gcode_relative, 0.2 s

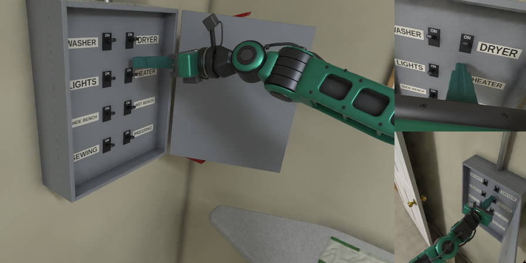R 936 -285 1375, 97 15 -18, 16 -99 0, 0. Camera 424 276 1526, 47 -80 -39, -83 -54 11

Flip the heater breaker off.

G91 G1 X6.5 Y-0.4 Z-14.1
